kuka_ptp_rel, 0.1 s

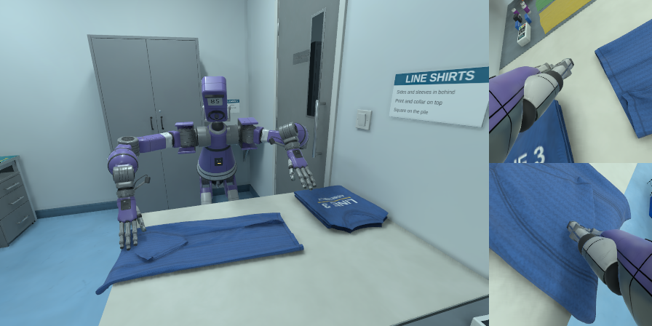R joints 127 62 -103 77 -90 58 -169, 590 -387 818, -25 -2 -97, 96 9 -25, 30, tips 56 104 74, 27 144 97, 4 154 102, -18 145 98. L joints 116 56 -64 99 64 -87 46, 592 275 953, -8 -1 -100, -99 -13 9, 30, tips 55 -104 74, 27 -143 97, 5 -154 102, -18 -144 97. Torso joints 312. Base. Camera 1464 -113 1334, -94 19 -30, 20 98 -2

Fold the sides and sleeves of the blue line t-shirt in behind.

R: PTP_REL {A1 0.10, A2 0.02, A3 0.05, A4 0.02, A5 0.01, A6 0.14, A7 -0.02}
R: GRIP(15.0)
L: GRIP(30.0)
